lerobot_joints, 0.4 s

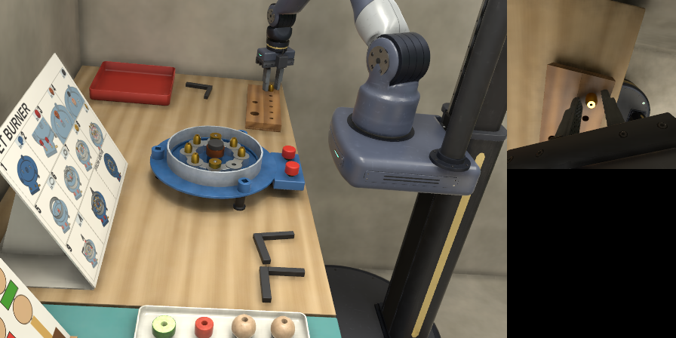R joints 62 55 85 0 40 0, 288 -420 39, 0 0 -100, -88 -47 0, 32. Torso joints 550. Base. Camera 486 1201 701, -9 -86 -51, -99 4 11
{"j1.pos": 61.6, "j2.pos": 55.0, "j3.pos": 84.6, "j4.pos": 0.2, "j5.pos": 40.1, "j6.pos": 0.3, "grip.pos": 29, "t1.pos": 549.7, "forward.pos": 0.0, "left.pos": 0.0, "turn_left.pos": 0.0}

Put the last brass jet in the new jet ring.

{"j1.pos": 61.6, "j2.pos": 55.0, "j3.pos": 84.6, "j4.pos": 0.2, "j5.pos": 40.0, "j6.pos": 0.3, "grip.pos": 0, "t1.pos": 549.7, "forward.pos": 0.0, "left.pos": 0.0, "turn_left.pos": 0.0}
